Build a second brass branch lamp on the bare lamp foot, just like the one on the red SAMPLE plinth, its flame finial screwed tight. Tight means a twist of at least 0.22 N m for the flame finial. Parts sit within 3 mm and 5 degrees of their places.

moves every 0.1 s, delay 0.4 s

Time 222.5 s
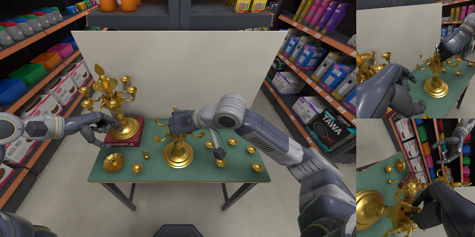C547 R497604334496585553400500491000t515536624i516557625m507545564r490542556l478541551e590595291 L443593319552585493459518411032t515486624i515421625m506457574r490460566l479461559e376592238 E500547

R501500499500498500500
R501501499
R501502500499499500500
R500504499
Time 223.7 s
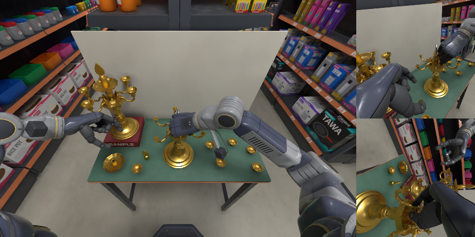C547 R497608334493585551401500486000t515536623i516557625m507545564r490542556l478541551e590597288 L443593319552585493459518411032t515486624i515421625m506457574r490460566l479461559e376592238 E500547

R501503498
R501506498
R499504499500504500500
R497501499500510500500
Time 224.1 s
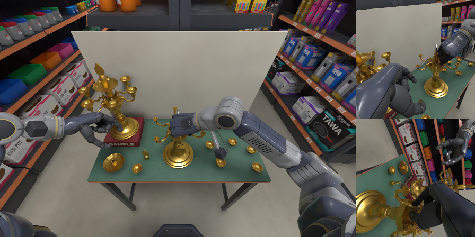C547 R497608334493585551401500486000t515536623i516557625m507545564r490542556l478541551e590597288 L443593319552585493459518411032t515486624i515421625m506457574r490460566l479461559e376592238 E500547

R494500498500517500500
R492500498500522500500
R490500499500524500500
R490499501501525500500
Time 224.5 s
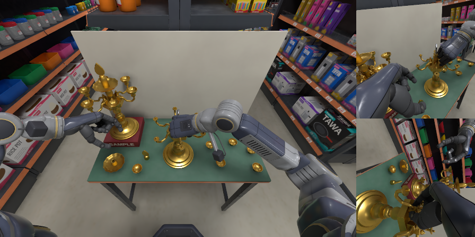C547 R497610334495585552400500491000t515536624i516557625m507545564r490542556l478541551e590599287 L443593319552585493459518411032t515486624i515421625m506457574r490460566l479461559e376592238 E500547

R490499502501525500500
R491499502501524501500e471496518
R493499502501519500500
R495499501500513500500
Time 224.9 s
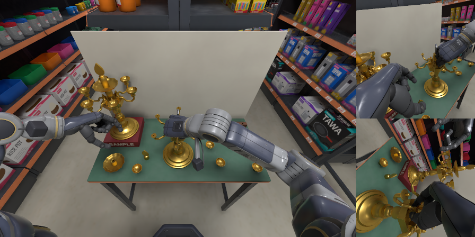C547 R494610334512586550403500524001t513535623i516556625m507545564r490542556l478541551e583600292 L443593319552585493459518411032t515486624i515421625m506457574r490460566l479461559e376592238 E500547

R498499500500507500500
hold
Rt507529487m500500499r499501499l500501500
hold
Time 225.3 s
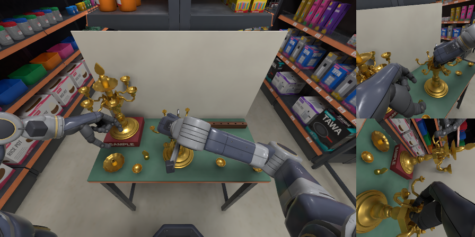C547 R492610335527585545415500553001t513535624i516556625m507545564r490542556l478541551e572599299 L443593319552585493459518411032t515486624i515421625m506457574r490460566l479461559e376592238 E500547

Rt505522492i504480491r500501500
Rt501508498i501493498r501500500l500499500
Rt500499500i500501500m500500501r501499500
Rt500498500i500502500r500499500
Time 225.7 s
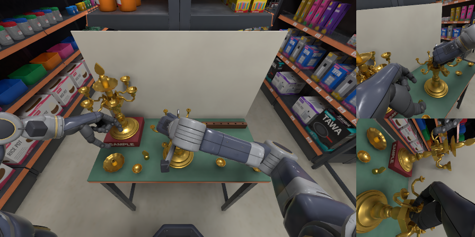C547 R492610335529585544417500556001t514535624i516556625m507545563r490542556l478542551e569598300 L443593319552585493459518411032t515486624i515421625m506457574r490460566l479461559e376592238 E500547

Rt500498500i500503500
R501500500t500497500i499504500
Rt501488500i499513501m500501503r500498503l500500501
Rt502479499i499519500m499499506r500499506l501499505
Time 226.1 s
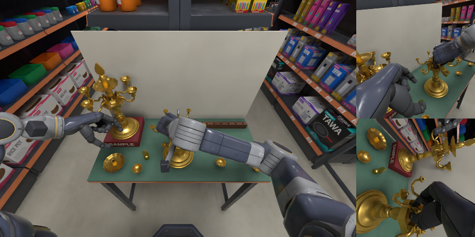C547 R491610335529585544417500556004t513533624i516558625m507545563r491542556l478541551e569598300 L443593319552585493459518411032t515486624i515421625m506457574r490460566l479461559e376592238 E500547

Rt502485500i500516500m499499504r500499505l501499504
R501499499t501493500i500512500m499498507l501498504
Ri499510500r500500502l501498503
Ri499509500
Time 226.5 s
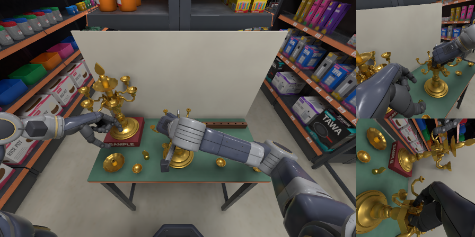C547 R491610336529585544417500556016t514525624i515566625m507545565r491541558l478541552e569598300 L443593319552585493459518411032t515486624i515421625m506457574r490460566l479461559e376592238 E500547

Ri499509500m500500502r500500502l500500502
Rr500500502
Ri500501500
Rr500500502l500501501
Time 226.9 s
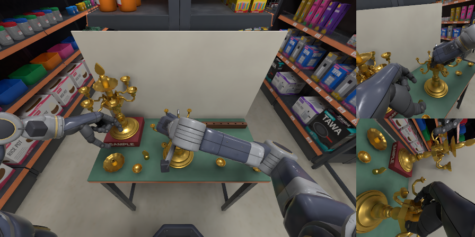C547 R491610335529585544417500556031t515514624i516576625m506543573r491540562l479538557e569598300 L443593319552585493459518411032t515486624i515421625m506457574r490460566l479461559e376592238 E500547

Ri499500501
hold
R501498499i499499501l500500501
R499493496
R497486492
R495483489i500499499
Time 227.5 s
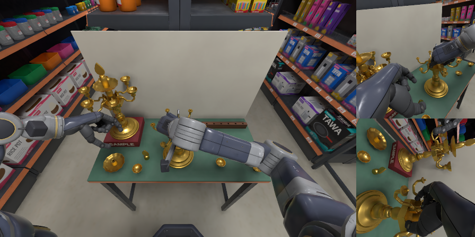C547 R491610336529585544417500556033t515514624i515581625m506543574r491540565l479539559e569598300 L443593319552585493459518411032t515486624i515421625m506457574r490460566l479461559e376592238 E500547

R495483489
R500484489
R505485487
R508485485
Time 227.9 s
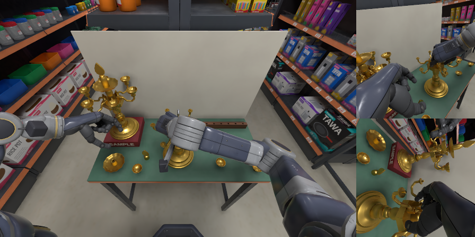C547 R491607334529585544417500556033t515514624i514580626m506543574r491540566l478539560e567597302 L443593319552585493459518411032t515486624i515421625m506457574r490460566l479461559e376592238 E500547

R509485484
R506491489
hold
R501500499
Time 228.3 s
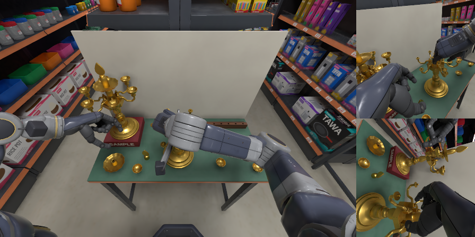C547 R490600329529585544417500556032t515514624i515579625m506543574r491540566l478539560e564594305 L443593319552585493459518411032t515486624i515421625m506457574r490460566l479461559e376592238 E500547

hold
hold
Rt500497501i501504501m500500504
Rt500489501i503510501m499502520
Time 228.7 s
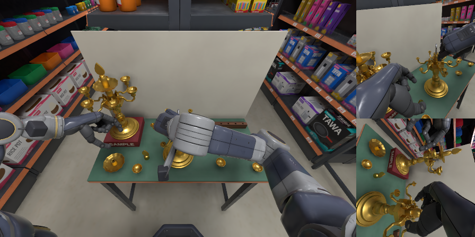C547 R492596325529585544417500556032t515514624i515579625m506543574r491540566l478539560e563592306 L443593319552585493459518411032t515486624i515421625m506457574r490460566l479461559e376592238 E500547

Rt500481501i506520501m499522542
R501499499t500479499i507519499m500555545
Rt500484497i503514497m501554529
Rt500492498i503507498m501540509
Ri502506498m501518500
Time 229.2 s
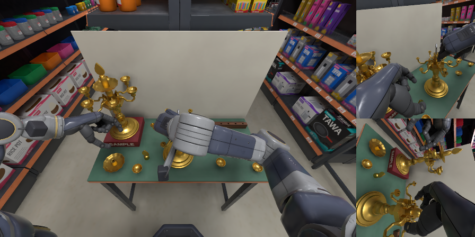C547 R492596325529585544417500556042t515508625i517586626m505543587r491540566l478539560e563592306 L443593319552585493459518411032t515486624i515421625m506457574r490460566l479461559e376592238 E500547

hold
R503499499499500500500t500506501i501496500m500496499
R512494500495500501500t500511501i500487501m500489500e510497499
R523489501491500502500t500513501i500485501m500488500e521491499
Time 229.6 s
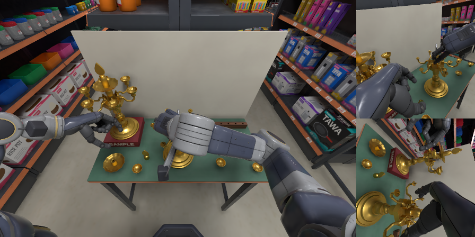C547 R492596325529585544417500556096t515489623i522603625m506601626r491540566l478539560e563592306 L443593319552585493459518411032t515486624i515421625m506457574r490460566l479461559e376592238 E500547

R533488502489501504500t500512500i500487500m500488500e535488495
R538491504489501505500t500512500i500490500m500488500e544489489
R538498510491501506500t500508500i500497500m500496500l500500499e541502480
R536507518493503507500t500503500i500497500m500498500l501500500e532518472
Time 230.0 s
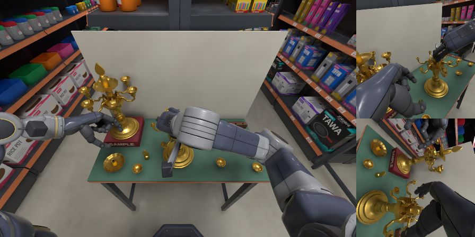C547 R495595325528588539417502556085t515496624i523596625m506597625r491540566l478539560e565592306 L443593319552585493459518411032t515486624i515421625m506457574r490460566l479461559e376592238 E500547

R533517529494504507500t500506500i500497500m500497500e524525469
R532524538494505507500t501515499i500491500m500491499r499500497l500500498e518526469
R530530540494506507500t500502500i500498500m500498500r499500500l499500500e510523474
R527533537494506507500t500496500i500502500r500500501l500500501e500524479
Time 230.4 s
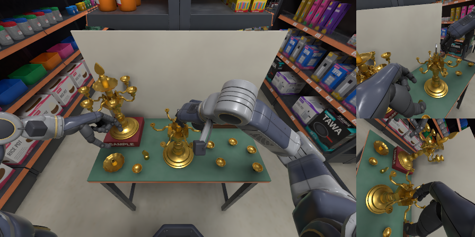C547 R510593328521594525418503557062t515509624i523585625m506586625r491540566l478539559e581589300 L443592319552585493459518411032t515486624i515421625m506457574r490460566l479461559e376592238 E500547

R524539529494505506500t499492500r500500502l500500501
R523545520494505505500
R524551511495505505500
R523554505496505505500
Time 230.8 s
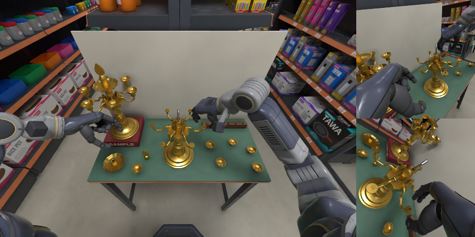C547 R524605344512598514422500563049t516517624i523580625m506581625r490540565l478539559e589599288 L443593319552585493459518411032t515486624i515421625m506457574r490460566l479461559e376592238 E500547

R519555503496504504500
R514552501497503502500
R507543500498502501500e493512483
R503531499
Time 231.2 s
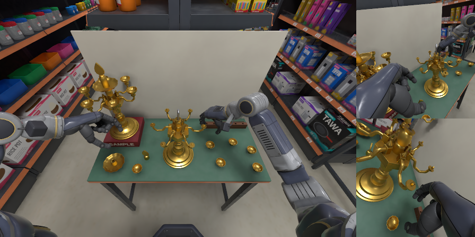C547 R534625352504600505427500569058t515511624i523583625m506584625r490540566l478539560e587610277 L443593319552585493459518411032t515486624i515421625m506457574r490460566l479461559e376592238 E500547

R501516499
hold
hold
R500499499
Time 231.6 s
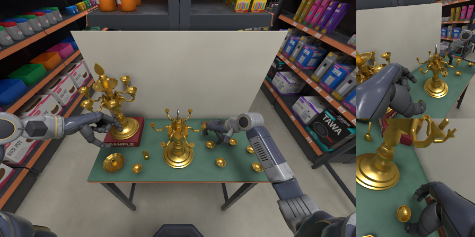C547 R539647352500600500430500572058t515511624i523583625m506584625r490540566l478539560e583618267 L443593319552585493459518411032t515486624i515421625m506457574r490460566l479461559e376592238 E500547

R500501499t500506500i500496500m500496500
R500511499500500501500t500513500i500488500m500488500
R500520500m500488500
R500521500t500502500i500499500m500499500
R500517499t501506499i500498499m500498499r500500499l501500499
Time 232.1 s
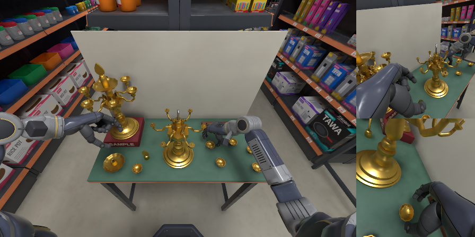C547 R539649352501600500430500572058t515511624i523583625m506584625r490540566l478539560e582620265 L443593319552585493459518411032t515486624i515421625m506457574r490460566l479461559e376592238 E500547

R500510499t500499500i500499500m500499500r501500500l501500500
Rt500503500i500495500m500495500r500500499
Rt500506499i500495499m500495499r500500498l500500498
Rt501509499i500494499m500494499r500500497
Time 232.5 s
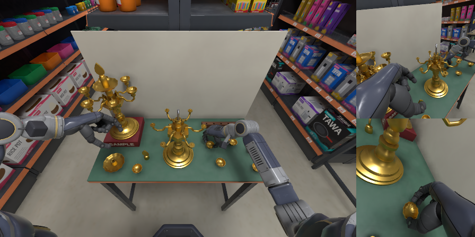C547 R539656353500600500430500572037t515521624i523573626m506573625r490540566l478539560e580621264 L443593319552585493459518411032t515486624i515421625m506457574r490460566l479461559e376592238 E500547

Rt501508498i500495499r500500497l501500497
Rt500502500i500498500m500498500r500500497l501501497
Rt499494501i500503501m500503501r500500502l500500502
Ri500504501m500504501r500501503l500500502
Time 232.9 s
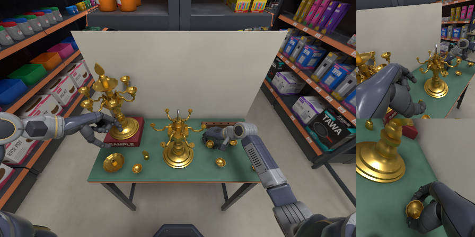C547 R539659353500600500430500572032t515523624i523570625m506571625r490540565l479539559e579622263 L443593319552585493459518411032t515486624i515421625m506457574r490460566l479461559e376592238 E500547

Ri500504501l500499503
Ri500501500m500501500r500500502l500500502
hold
hold
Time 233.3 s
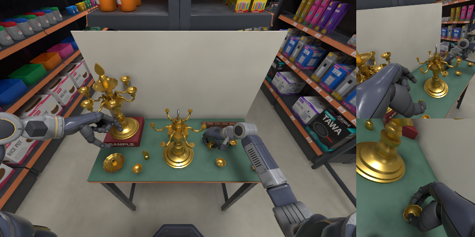C547 R539659353500600500430500572024t516529623i523567625m506567625r490540562l479540556e579622263 L443593319552585493459518411032t515486624i515421625m506457574r490460566l479461559e376592238 E500547

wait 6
Rt500491500i500509500m500509500
Rt500487500i500514500m500513500
hold
hold
hold
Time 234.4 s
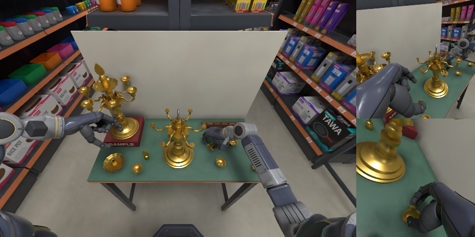C547 R539659353500600500430500572032t515523624i523570625m506570625r491540566l479539560e579622263 L443593319552585493459518411032t515486624i515421625m506457574r490460566l479461559e376592238 E500547

hold
hold
hold
hold
hold
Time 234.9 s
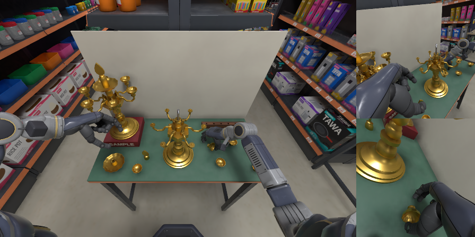C547 R539659353500600500430500572058t515511624i523583625m506583625r491540566l479539560e579622263 L443593319552585493459518411032t515486624i515421625m506457574r490460566l479461559e376592238 E500547

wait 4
R500495499
R500488499
R501482499
R501480499
R501480499
R500480499
hold
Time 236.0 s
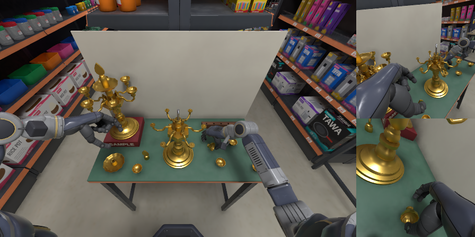C547 R538655353500600500430500572058t515511624i523583625m506583625r491540566l479539560e580621263 L443593319552585493459518411032t515486624i515421625m506457574r490460566l479461559e376592238 E500547

R501503499
R501509499
R500506499
hold
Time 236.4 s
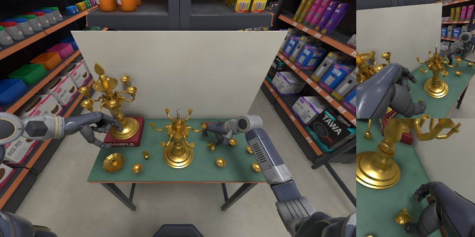C547 R539647353500600500430500572058t515511624i523583625m506583625r491540566l479539560e582620266 L443593319552585493459518411032t515486624i515421625m506457574r490460566l479461559e376592238 E500547

hold
R501499499
Rt500499501i500501501m500499500
Rt500494501i498507501m499490497
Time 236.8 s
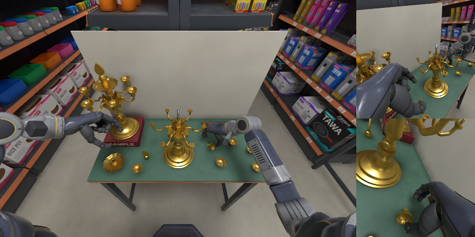C547 R539650352500600500430500572058t515511624i523583625m506583625r491540566l479539560e581620265 L443593319552585493459518411032t515486624i515421625m506457574r490460566l479461559e376592238 E500547

Rt500487501i495513501m499470481
Rt500482499i494518499m500464462
Rt501483498i494513498m501473458
Ri496508498
Rt500496499
Rm500500494
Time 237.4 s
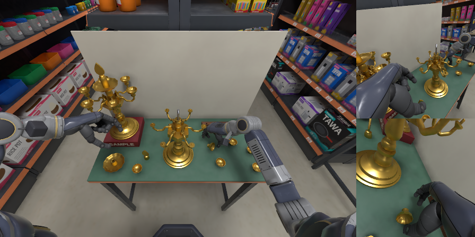C547 R539650352500600500430500572062t515501625i520594626m505561614r491540566l479539560e581620265 L443593319552585493459518411032t515486624i515421625m506457574r490460566l479461559e376592238 E500547

hold
R500499499501497500500t500508501i500492501
R501499499502492500500t500511501i500488501
R501499499503485500500t500513501i500489500
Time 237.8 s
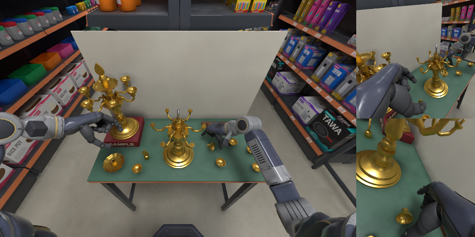C547 R539650352500600500430500572071t515488623i515604624m506543578r491540566l479539560e581620265 L443593319552585493459518411032t515486624i515421625m506457574r490460566l479461559e376592238 E500547

R501498498504479500500t500512500
R501497498505475500500t500512500i500492499
R502497498506473500500t500512500i500488500
R502498499506473501500t500512500i500487500e509487515
